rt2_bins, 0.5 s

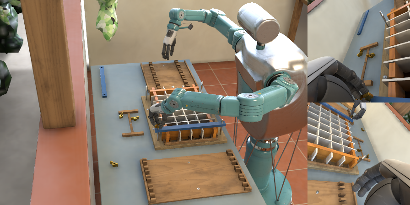R 466 -352 968, 0 0 -100, 64 77 0, 37, tips 16 21 125, 23 73 126, 7 72 126. L 620 172 910, -1 -3 -100, -65 76 -2, 7, tips 15 -34 125, 24 -55 125, 6 -58 126. Base. Camera 885 1473 1933, -15 -81 -56, -99 17 2

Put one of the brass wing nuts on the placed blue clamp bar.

0 128 128 128 128 128 128 158 128 128 128 128 128 128 128 128 128 128 128 125 128 128 128 218 126 146 133 129 120 130 128 118 132 128 128 128
